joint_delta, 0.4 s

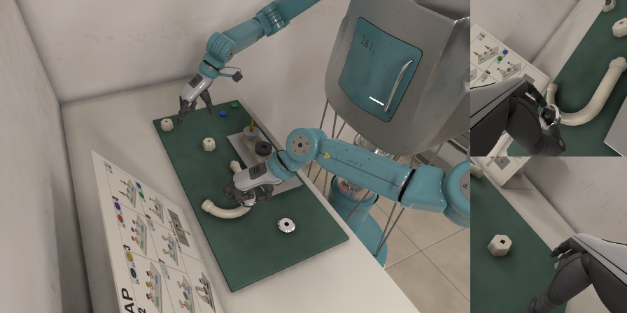R joints 26 44 -34 102 31 -61 28, 502 -274 858, 0 0 -100, 99 14 0, 70, tips 15 -11 123, 15 104 124, 6 44 75. L joints 59 32 -81 98 28 -59 55, 503 85 859, 0 0 -100, -94 35 0, 22, tips 16 -21 107, 17 -72 107, 6 -45 63. Torso joints 357. Base. Camera 754 497 1480, -33 -64 -70, -90 43 3

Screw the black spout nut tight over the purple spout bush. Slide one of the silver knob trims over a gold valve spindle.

R521495499470517506479472t500519495i500478488m500500500 L504432494550466396560485t501494499i501505499m500500500 B500500500
